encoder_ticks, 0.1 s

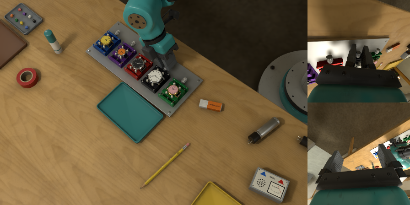R joints -8 19 98 -22 67 18, 576 -306 1120, 0 0 -100, 0 100 0, 94. L joints -24 78 49 -31 83 66, 750 -17 828, -18 34 -92, -43 82 38, 17. Camera 908 502 1699, -8 -43 -90, -93 36 -9
1956,2268,3168,1801,2807,2247,94,1777,2938,2605,1697,2995,2794,17

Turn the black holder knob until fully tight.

1956,2269,3168,1801,2807,2247,94,1792,2858,2742,1741,2810,2798,27
